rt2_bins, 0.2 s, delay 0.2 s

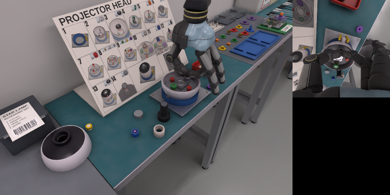R 547 -414 71, 1 -1 -100, -100 -9 0, 0, tips 0 -11 159, 30 99 175, 0 8 161, -30 101 174. Camera 313 72 439, 49 -57 -66, -78 -62 -4

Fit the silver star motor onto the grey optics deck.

0 128 128 126 130 129 105 255 128 128 128 128 128 128 128 128 128 128 128 128
